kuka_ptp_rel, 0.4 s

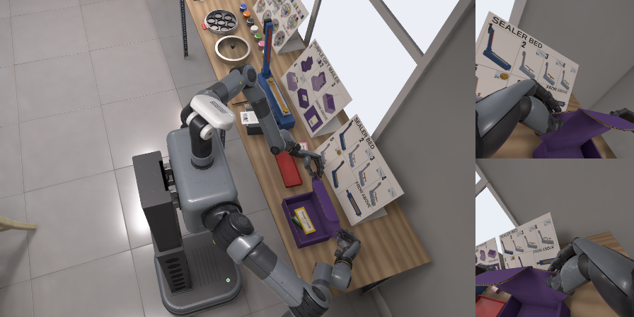R joints 54 72 -104 95 68 30 78, 570 -218 980, 5 88 -47, 100 -5 0, 4, tips 17 33 123, 24 55 124, 6 54 125, -13 56 121. L joints 66 54 -111 97 101 32 56, 574 58 975, 1 -93 -37, -100 -2 2, 7, tips 17 -33 124, 24 -57 125, 6 -56 125, -13 -56 121. Torso joints 818. Base. Camera -75 -574 2458, 20 47 -86, 96 -29 6

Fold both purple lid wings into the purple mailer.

R: GRIP(0.3)
R: SET_thumb({thumb_x 0.0, thumb_y 2.2, thumb_z 0.0})
R: SET_middle({middle_x 0.0, middle_y 0.5, middle_z 0.5})
R: SET_ring({ring_x 0.4, ring_y -3.5, ring_z 0.1})
L: GRIP(0.0)
L: SET_thumb({thumb_x 0.5, thumb_y -4.2, thumb_z -0.4})
L: SET_index({index_x -0.3, index_y 2.8, index_z 0.1})
L: SET_middle({middle_x 0.0, middle_y 1.5, middle_z 0.0})
L: SET_ring({ring_x 0.1, ring_y 1.5, ring_z 0.0})
